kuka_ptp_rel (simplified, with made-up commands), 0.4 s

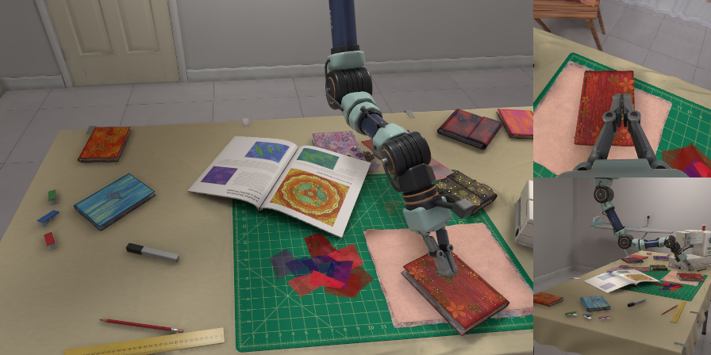R joints -7 23 78 15 -61 158, 614 129 94, 60 30 -74, 45 -89 0, 1. Torso joints 262. Camera 1079 -250 750, -76 5 -65, 8 100 -1

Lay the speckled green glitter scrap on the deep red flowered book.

PTP_REL {A1 -2.06, A2 -0.07, A3 -2.90, A4 0.56, A5 2.99, A6 -0.78}
GRIP(0.1)
